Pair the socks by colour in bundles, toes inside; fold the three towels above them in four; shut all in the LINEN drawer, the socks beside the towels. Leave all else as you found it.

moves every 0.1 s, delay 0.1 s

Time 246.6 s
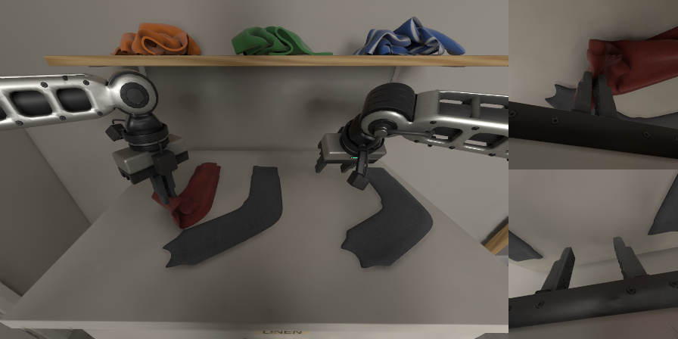C532 R552562354500582557400500501054e612521283 L456567329500600500558500581007e398513286 E500532

L507497512500490500500
L509497514500489500500
L508498514500488500500
L508498514500488500500
L508498514501489500500
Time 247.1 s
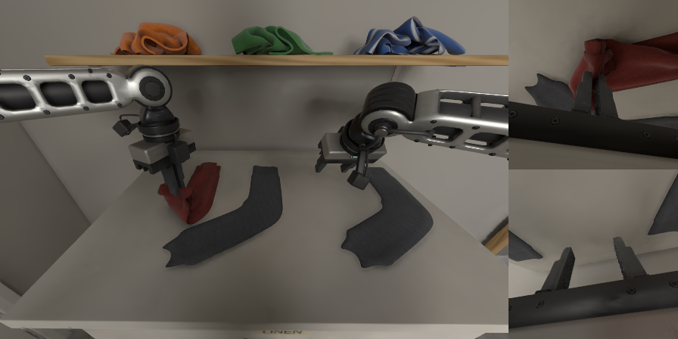C532 R552562354500582557400500501054e612520283 L460566336500600499542501591007e403511289 E500532

L506500513501490500500
L504503512500490500500
L503505511500491500500
L503505511500491500500
L504505511500491500500
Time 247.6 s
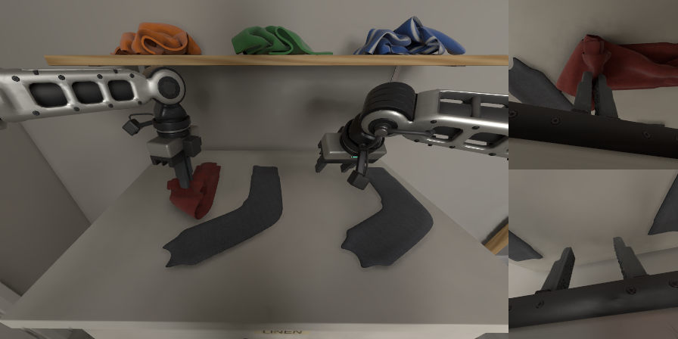C532 R552562354500582557400500501054e612520283 L462567342500600499524501597007e409511293 E500532

L503506511500491500500
L502508509499493500500
L502510508498495500500
L501511507497496500500
L501511507497496501500
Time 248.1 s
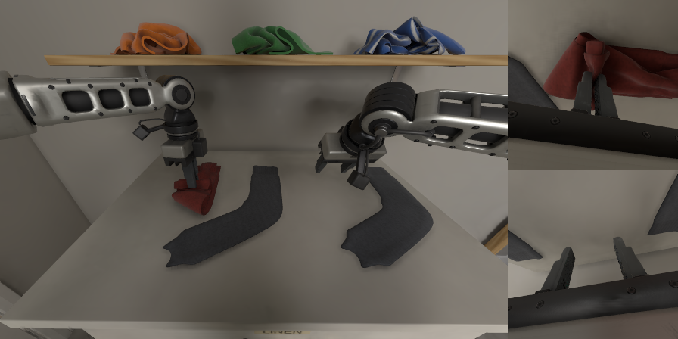C532 R552562354500582557400500501054e612520283 L464571348500600497511503599007e414513297 E500532

L501507504498497501500
hold
hold
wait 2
L501501501
L502502502501500499500
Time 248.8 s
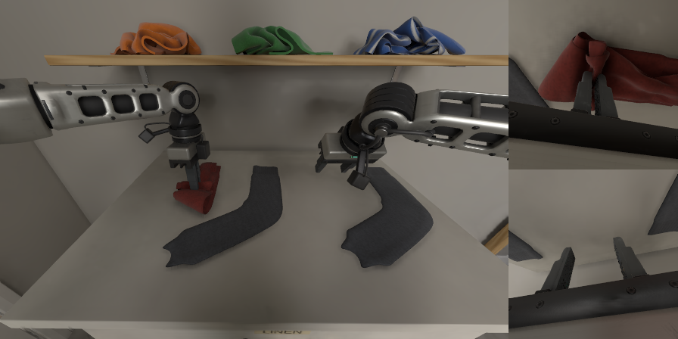C532 R552562354500582557400500501054e612520283 L464573349499600494508506600007e416515299 E500532

L503502502
L503502501
hold
L501501501
hold
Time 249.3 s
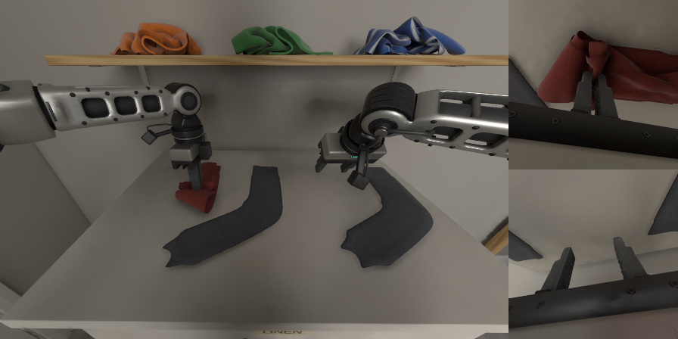C532 R552562354500582557400500501054e612520283 L465574350500600495508505600007e417515299 E500532

hold
hold
L500500500500500500518
hold
hold
hold
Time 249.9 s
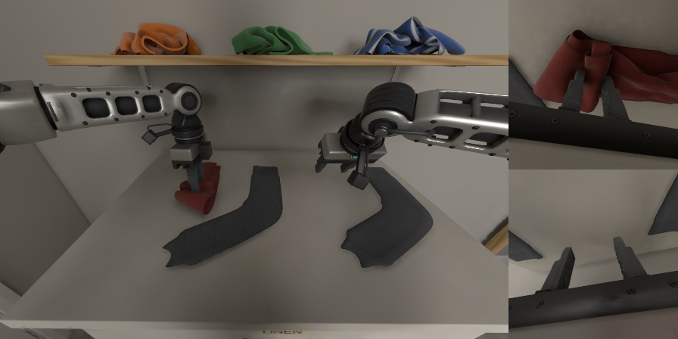C532 R552562354500582557400500501054e612520283 L465574350500600495508505600025e417515299 E500532

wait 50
L500494500503499498500e495494496
L499489501505498495500
L499486501506497494500
L499487501506497493500
R500500500 L498489501505495491500
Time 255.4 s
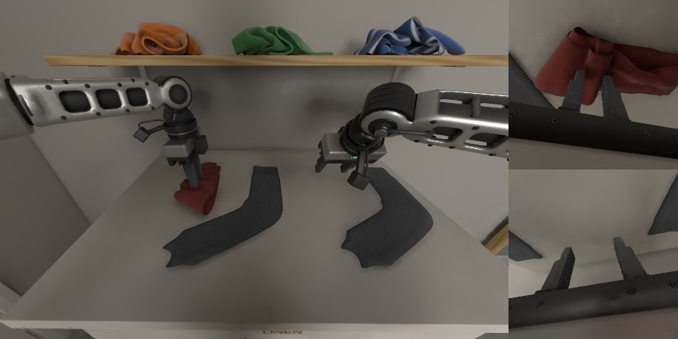C532 R552562354500582557400500501054e612520283 L465569350507600503504497600025e413513296 E500532

L497491502503493489500
L497491503503492487500
L497492503503492487500
L496491502503492487500
L496492504502492487500
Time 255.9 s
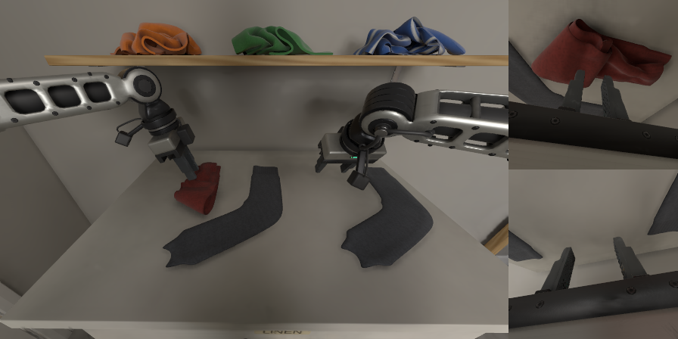C532 R552562354500582557400500501054e612520283 L464564351528595512489491599025e403516291 E500532

L497497511501491488500
L498502519500490488500
L499503522500490487500e498509501
L498503523500490487500e499507501
L498503523500490487500e500510503
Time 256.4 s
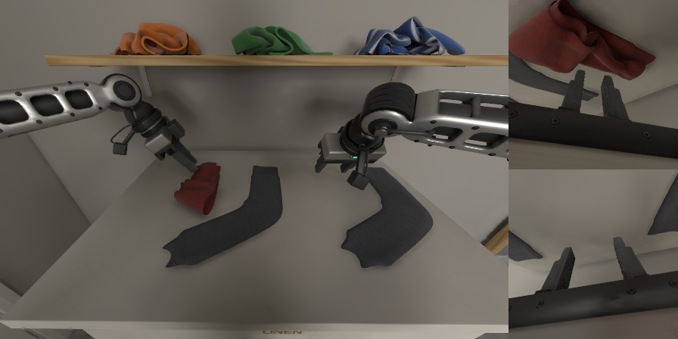C532 R552562354500582557400500501054e612521283 L462564360547586520469495595025e398521288 E500532

L499503521500490488500
L499502513500494493500
L499500504500498498500
hold
hold
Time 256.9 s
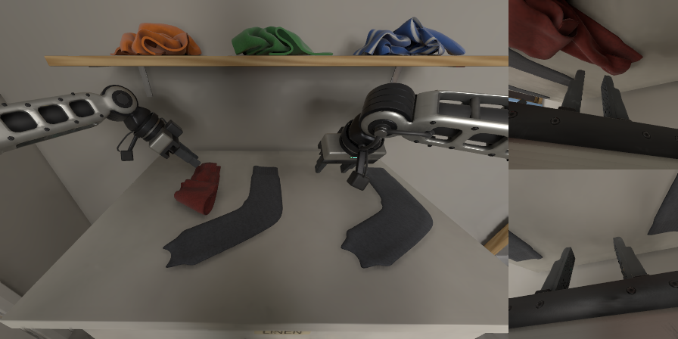C532 R551562354500582557400500501054e612521283 L462565367556579526458500591025e398525289 E500532

L502504509498502500522
L505507518496505501500
L506509521495506501500
L505508521495505501500
L504509521495505501500
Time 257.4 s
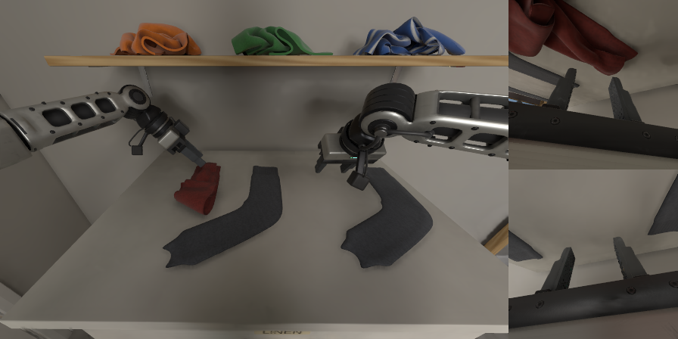C532 R551562354500582557400500501054e612521283 L463568374557580517465505593047e406526296 E500532

L505509519496505500500
L504511512498503500500
L501513506
L500514503
L500513502
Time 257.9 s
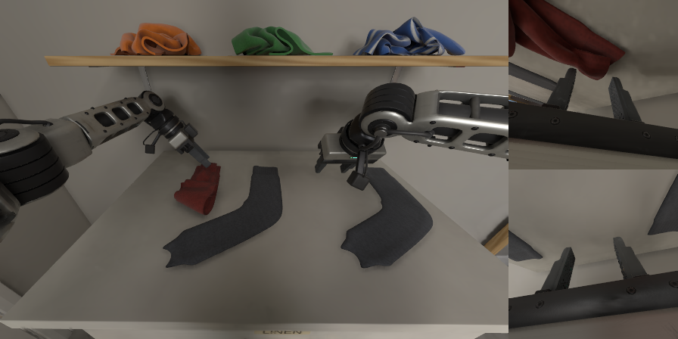C532 R551562354500582557400500501054e612521284 L465574381557581509470510595047e424531305 E500532

L500508502
L500502501
hold
hold
hold
hold
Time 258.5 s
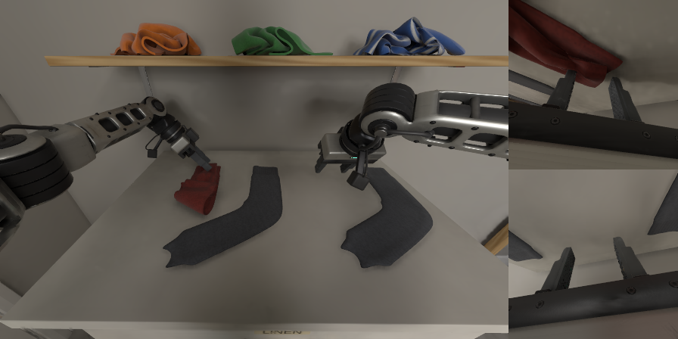C532 R551562354500582557400500501054e612521283 L465576382557581510470510595047e424532305 E500532

hold
L501501500
L501502500
hold
L501501500
L501501500
hold
